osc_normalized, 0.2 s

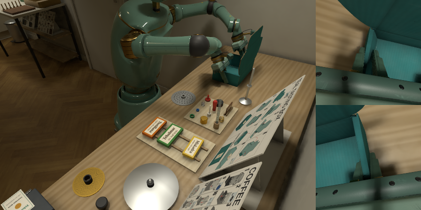R 586 -18 19, 49 -15 -86, -28 -96 1, 9. L 659 190 59, 47 -13 -87, -28 -96 0, 18. Base. Camera 625 -1056 666, -32 70 -63, 93 37 -6

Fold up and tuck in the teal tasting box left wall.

[0.000, 0.000, 0.000, 0.000, 0.000, 0.000, 0.89, -0.002, -0.005, 0.001, 0.000, 0.000, 0.000, 0.82, 0.000, 0.000, 0.000]
